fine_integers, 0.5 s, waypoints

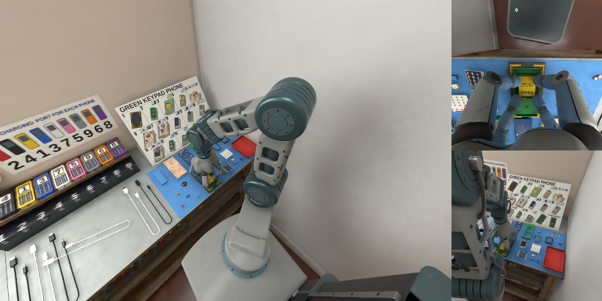R 372 -38 38, 0 0 -100, 58 82 0, 38, tips 0 -28 158, 29 0 158, 0 29 157, -28 0 157. Base. Camera 4 119 666, 54 -37 -76, -57 -82 0
37205,-3805,3758,-9478,-29930,52,3808,0,-2784,15783,2934,0,15757,0,2924,15743,-2817,0,15740,0,0,0

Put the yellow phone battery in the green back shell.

37189,-3821,3457,-9481,-29941,40,3942,0,-2985,15783,3034,0,15757,0,3023,15742,-3017,0,15739,15,0,4
